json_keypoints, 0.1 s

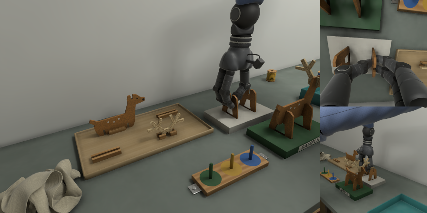R 625 -296 74, 3 7 -100, 36 93 8, 1, tips 0 -13 176, 15 11 177, -15 11 178. Base. Camera 358 310 392, 62 -63 -46, -74 -67 -7
{"arm": {"points": [621.7, -304.4, 193.5, 621.4, -305.7, 73.0, 629.1, -286.0, 74.6], "thumb": [0.0, -13.0, 176.1], "index": [15.2, 10.7, 177.3], "middle": [-15.2, 10.7, 177.7]}, "base": [0.0, 0.0, 0.000]}

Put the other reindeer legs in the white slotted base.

{"arm": {"points": [621.7, -305.3, 188.8, 620.6, -308.4, 68.2, 629.5, -285.3, 70.1], "thumb": [0.0, -15.0, 176.1], "index": [15.2, 13.7, 177.3], "middle": [-15.2, 13.7, 177.7]}}
